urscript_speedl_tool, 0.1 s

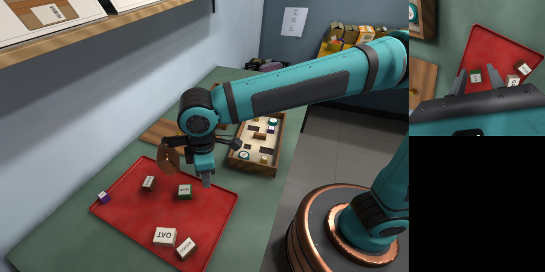R -31 470 357, 0 100 0, 11 0 -99, 45. Base. Camera 584, -5 66 75, 100 7 0

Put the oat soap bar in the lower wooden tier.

speedl(in_tool([-0.166, 0.160, 0.005, 0.02, -0.04, 0.35]), a=5)
rq_move(150)
set_base([0.000, 0.000, 0.00])
